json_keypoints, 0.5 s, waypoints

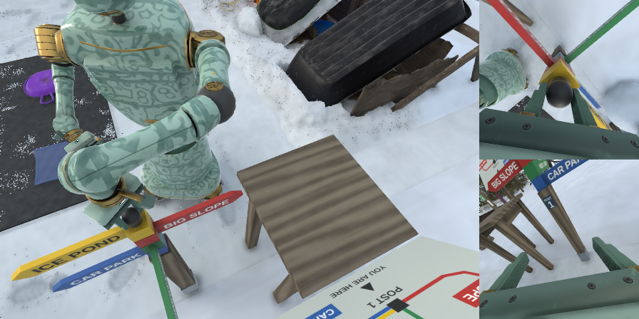R 310 -215 695, 66 68 -31, 62 -73 -28, 110. L 626 108 974, 0 0 -100, 90 -44 0, 40. Base. Camera 849 369 1565, -56 -2 -83, -5 100 1
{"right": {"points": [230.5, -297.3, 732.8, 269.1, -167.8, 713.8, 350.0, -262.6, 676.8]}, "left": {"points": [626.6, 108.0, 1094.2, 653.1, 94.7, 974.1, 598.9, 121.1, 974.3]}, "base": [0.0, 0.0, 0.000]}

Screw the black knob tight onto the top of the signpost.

{"right": {"points": [230.8, -297.2, 732.7, 269.4, -167.7, 713.6, 350.3, -262.6, 676.7]}, "left": {"points": [626.7, 108.0, 1094.6, 628.5, 81.0, 974.6, 625.3, 135.3, 974.6]}, "base": [0.1, 0.0, 0.000]}
